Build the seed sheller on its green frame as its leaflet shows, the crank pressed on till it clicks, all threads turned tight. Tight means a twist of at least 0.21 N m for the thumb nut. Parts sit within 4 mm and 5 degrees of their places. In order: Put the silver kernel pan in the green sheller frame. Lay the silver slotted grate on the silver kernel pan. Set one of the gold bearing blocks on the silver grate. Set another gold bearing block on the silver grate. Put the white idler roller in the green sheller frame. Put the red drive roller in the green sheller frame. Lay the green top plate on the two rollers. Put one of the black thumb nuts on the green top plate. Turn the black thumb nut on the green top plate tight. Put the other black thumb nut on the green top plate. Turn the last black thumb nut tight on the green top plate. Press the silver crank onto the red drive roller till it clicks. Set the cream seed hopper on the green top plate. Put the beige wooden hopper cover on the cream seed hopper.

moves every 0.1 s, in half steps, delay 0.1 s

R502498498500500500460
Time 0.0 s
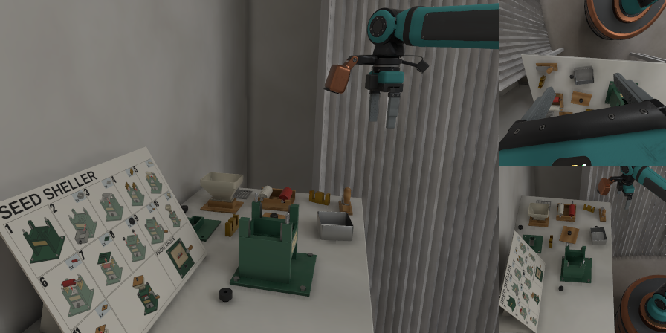C515 R584536490500600500503500400110

R500506502500498500460
R493516505500496502460
R485538515498484504462
R476558522495466506500
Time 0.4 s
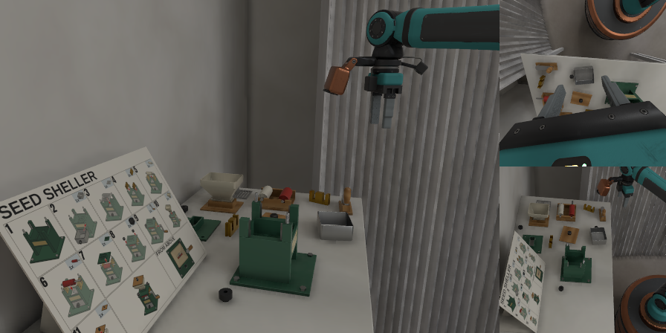C515 R584538491500600500505500400057

R469576527493448507500
R463584531491434509500
R461588532491428511500
R461588532489424511500
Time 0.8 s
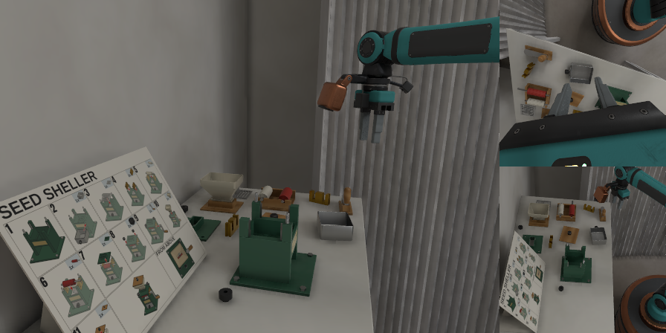C515 R578550495496600495533497406044

R463590533489424511500
R463590531489424511500
R463590531491424511500
R465590531491424513500
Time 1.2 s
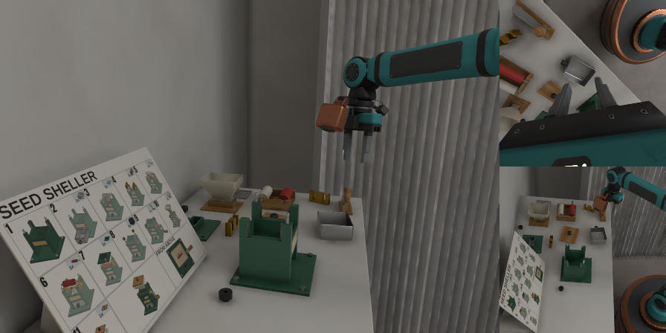C515 R572565501494599487570495429044

R465590529489424513500
R465590531489424511500
R467590529491428509500
R467592529491436509500
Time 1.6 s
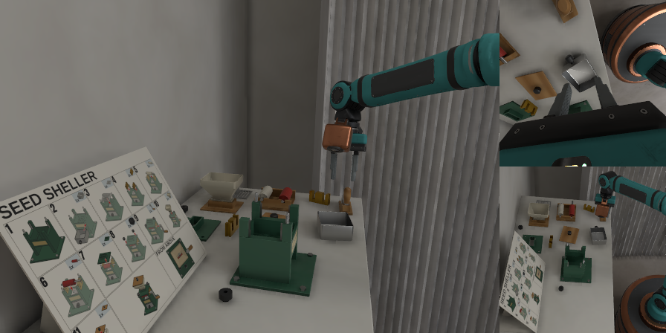C515 R566580506495598479594497465044

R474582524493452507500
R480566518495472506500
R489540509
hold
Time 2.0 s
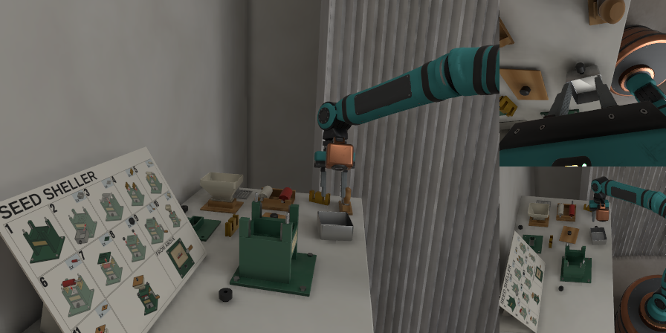C515 R561593510498596474600500491044

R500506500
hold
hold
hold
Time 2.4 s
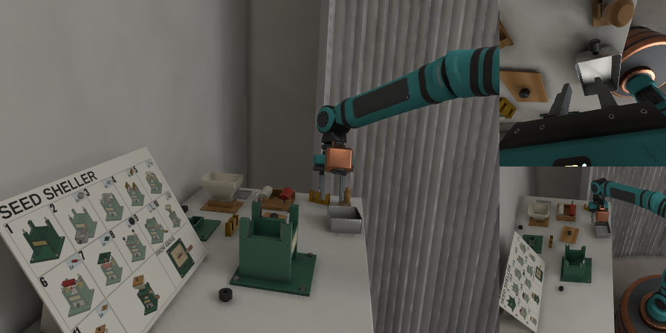C515 R561595511497597474600500491044

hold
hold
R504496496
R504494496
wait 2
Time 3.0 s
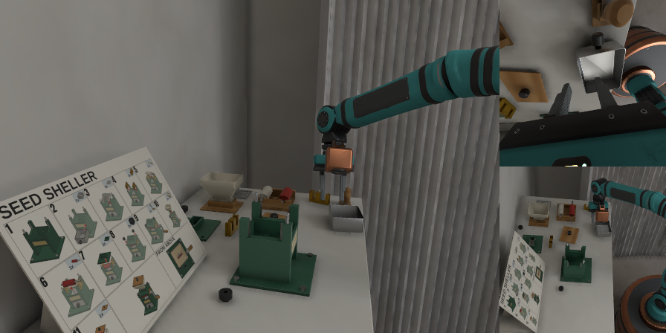C515 R561595510497597474600500491044

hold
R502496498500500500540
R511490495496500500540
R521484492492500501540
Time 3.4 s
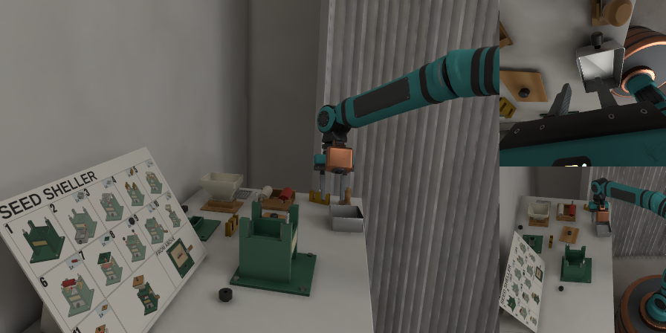C515 R561595510497597474600500491055

R540474486482502502531
R554470481474504504500
R550478479474506502500
R540492484480504500500
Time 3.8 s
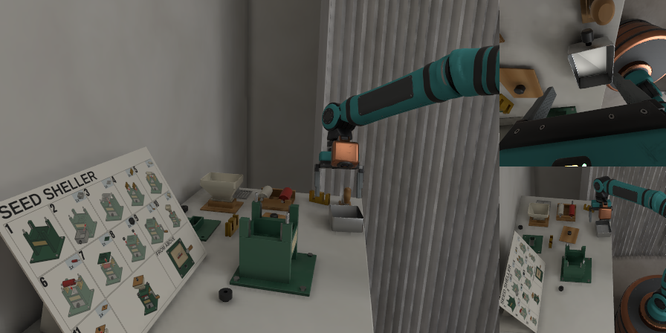C515 R566592509496594466600501490107

R521500488
hold
R504498496498500500500
hold
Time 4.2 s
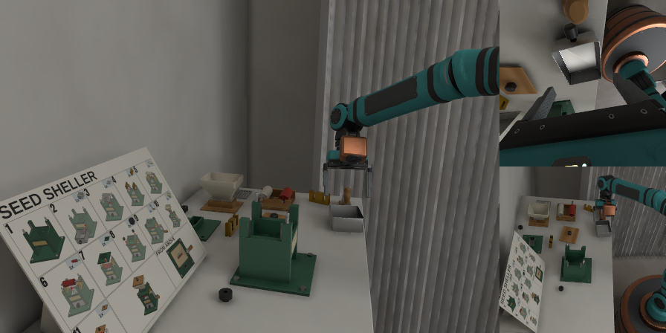C515 R571591507495591458599500488107

R502498498
hold
R502504498
R502514496
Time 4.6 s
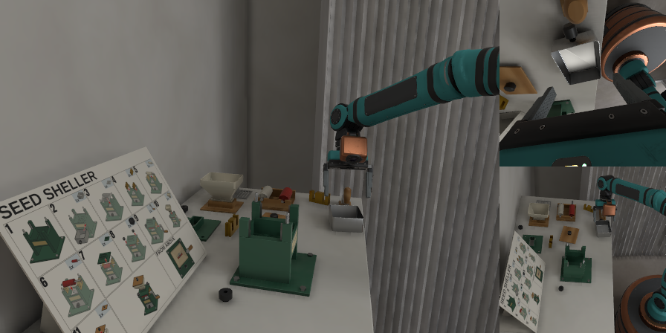C515 R571591506495591458599500488107

R501532494
R501550490
R499562490
R501562490
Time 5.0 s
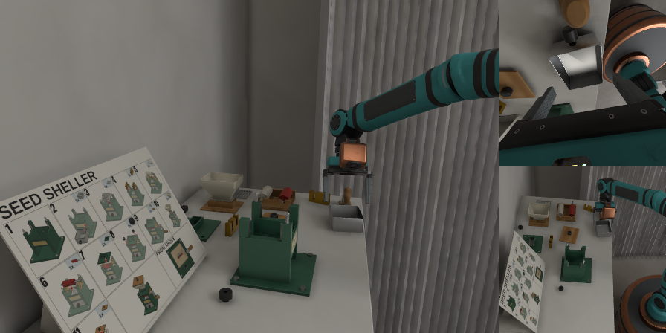C515 R571597506495591458599500488107

R501552492
R503540492
R501524494
R502512496
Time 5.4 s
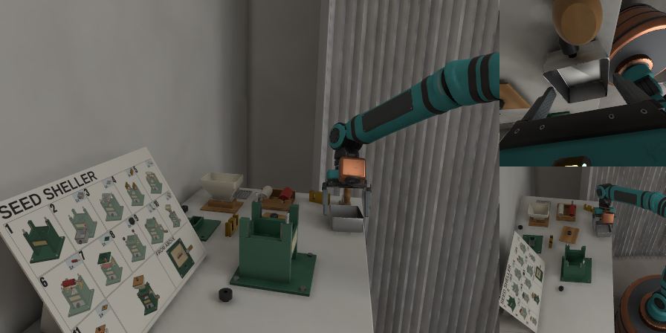C515 R570606505495591458599500488107

hold
hold
R502498498500500502460
R500498498500500502460
